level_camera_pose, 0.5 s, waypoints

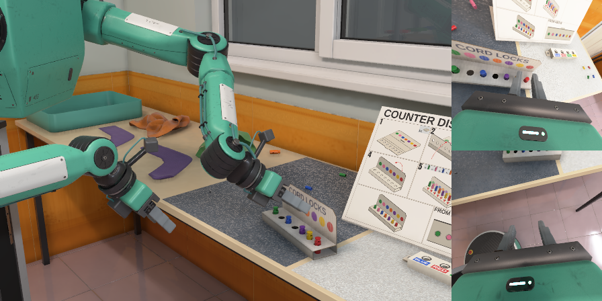R -139 439 965, 50 78 37, 59 0 -81, 49. L 152 445 1042, 79 59 13, 32 -21 -93, 21. Camera 552, -1 29 96, 100 2 0
R465610491550578537559500419049 L538611510579559513532479407021

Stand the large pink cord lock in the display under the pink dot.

L550598532573568502559438449049
